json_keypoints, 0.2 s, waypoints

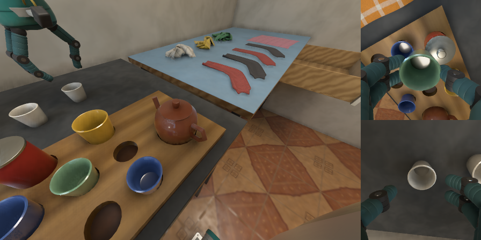R 612 -68 904, 12 4 -99, -27 96 0, 61, tips 0 -40 145, 12 38 146, -12 39 146. L 364 70 957, 1 0 -100, 87 -49 1, 41, tips 0 30 145, 12 -28 146, -12 -29 147. Base. Head -46 46. Camera 164 -58 1035, 49 -50 -72, -72 -70 0
{"right": {"points": [597.2, -71.8, 1023.3, 622.9, -106.6, 904.2, 600.9, -28.5, 904.3], "thumb": [0.0, -39.7, 145.4], "index": [11.5, 38.5, 146.3], "middle": [-11.5, 38.6, 146.2]}, "left": {"points": [362.9, 70.8, 1077.1, 390.7, 55.2, 957.5, 337.8, 85.4, 956.8], "thumb": [0.0, 29.5, 145.2], "index": [11.5, -27.6, 146.4], "middle": [-11.5, -29.4, 146.8]}, "base": [0.0, 0.0, 0.000], "head": [-0.799, 0.798]}

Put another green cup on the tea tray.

{"right": {"points": [597.2, -71.9, 1023.4, 623.0, -106.7, 904.4, 600.9, -28.4, 904.5], "thumb": [0.0, -39.9, 145.4], "index": [11.5, 38.8, 146.4], "middle": [-11.5, 38.4, 146.2]}, "left": {"points": [325.4, 50.1, 1068.3, 344.6, 36.8, 948.4, 306.6, 63.3, 948.3], "thumb": [0.0, 17.6, 142.1], "index": [11.5, -20.0, 145.0], "middle": [-11.5, -19.7, 144.2]}}
